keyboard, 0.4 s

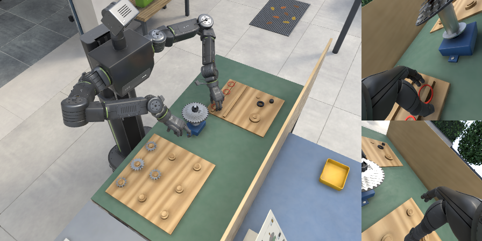R -55 1048 773, 0 100 0, 96 0 -28, 81, tips 13 -9 104, 20 87 105, 5 87 105, -8 34 55, -18 33 50. L 138 1231 1085, 1 100 -2, -45 2 89, 49, tips 12 -8 104, 20 -70 105, 5 -70 105, -8 -34 55, -18 -33 50. Base. Camera 1259, -3 78 63, 100 4 0

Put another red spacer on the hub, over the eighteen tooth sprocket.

L> w1 x4 thumb 0 -4 0 index 0 3 0 middle 0 2 0
